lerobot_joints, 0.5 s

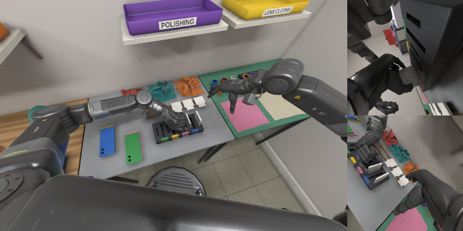R joints 69 55 -61 120 -106 67 -168, 436 -146 154, 0 0 -100, 65 76 0, 96, tips 15 -12 123, 21 106 124, 4 106 125, -13 107 122, -28 104 102. L joints 58 44 -79 104 131 -46 -156, 378 -10 63, 37 -82 -43, 91 41 1, 35, tips 15 -13 124, 14 -80 125, 6 -45 63, -10 -43 56, -22 -42 51. Torso joints 260. Base. Head 8 54. Camera 97 10 555, 52 8 -85, 14 -99 -1
{"right_j1.pos": 69.1, "right_j2.pos": 55.2, "right_j3.pos": -61.5, "right_j4.pos": 120.4, "right_j5.pos": -105.9, "right_j6.pos": 67.3, "right_j7.pos": -168.2, "right_grip.pos": 100, "right_thumb_x.pos": 14.9, "right_thumb_y.pos": -12.0, "right_thumb_z.pos": 123.1, "right_index_x.pos": 21.1, "right_index_y.pos": 105.6, "right_index_z.pos": 124.2, "right_middle_x.pos": 3.9, "right_middle_y.pos": 106.3, "right_middle_z.pos": 125.3, "right_ring_x.pos": -12.5, "right_ring_y.pos": 106.7, "right_ring_z.pos": 121.6, "right_little_x.pos": -28.2, "right_little_y.pos": 104.4, "right_little_z.pos": 102.2, "left_j1.pos": 57.7, "left_j2.pos": 43.6, "left_j3.pos": -78.7, "left_j4.pos": 103.5, "left_j5.pos": 130.6, "left_j6.pos": -46.5, "left_j7.pos": -155.7, "left_grip.pos": 36, "left_thumb_x.pos": 14.7, "left_thumb_y.pos": -12.8, "left_thumb_z.pos": 124.3, "left_index_x.pos": 14.5, "left_index_y.pos": -80.1, "left_index_z.pos": 125.3, "left_middle_x.pos": 6.1, "left_middle_y.pos": -44.9, "left_middle_z.pos": 62.7, "left_ring_x.pos": -10.2, "left_ring_y.pos": -42.7, "left_ring_z.pos": 56.0, "left_little_x.pos": -21.8, "left_little_y.pos": -41.8, "left_little_z.pos": 50.8, "t1.pos": 259.8, "forward.pos": 0.0, "left.pos": 0.0, "turn_left.pos": 0.0, "pan.pos": 8.0, "tilt.pos": 54.0}

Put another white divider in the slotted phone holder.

{"right_j1.pos": 69.1, "right_j2.pos": 55.2, "right_j3.pos": -61.5, "right_j4.pos": 120.4, "right_j5.pos": -105.9, "right_j6.pos": 67.3, "right_j7.pos": -168.2, "right_grip.pos": 100, "right_thumb_x.pos": 14.9, "right_thumb_y.pos": -12.0, "right_thumb_z.pos": 123.1, "right_index_x.pos": 21.1, "right_index_y.pos": 105.6, "right_index_z.pos": 124.3, "right_middle_x.pos": 3.9, "right_middle_y.pos": 106.3, "right_middle_z.pos": 125.3, "right_ring_x.pos": -12.6, "right_ring_y.pos": 106.7, "right_ring_z.pos": 121.6, "right_little_x.pos": -28.2, "right_little_y.pos": 104.3, "right_little_z.pos": 102.2, "left_j1.pos": 57.7, "left_j2.pos": 43.6, "left_j3.pos": -78.7, "left_j4.pos": 103.5, "left_j5.pos": 130.6, "left_j6.pos": -46.5, "left_j7.pos": -155.7, "left_grip.pos": 50, "left_thumb_x.pos": 14.5, "left_thumb_y.pos": -3.1, "left_thumb_z.pos": 124.4, "left_index_x.pos": 14.5, "left_index_y.pos": -90.4, "left_index_z.pos": 125.4, "left_middle_x.pos": 6.1, "left_middle_y.pos": -43.9, "left_middle_z.pos": 67.7, "left_ring_x.pos": -10.2, "left_ring_y.pos": -42.2, "left_ring_z.pos": 59.5, "left_little_x.pos": -21.8, "left_little_y.pos": -40.8, "left_little_z.pos": 53.8, "t1.pos": 259.8, "forward.pos": 0.0, "left.pos": 0.1, "turn_left.pos": 0.0, "pan.pos": 8.0, "tilt.pos": 54.0}
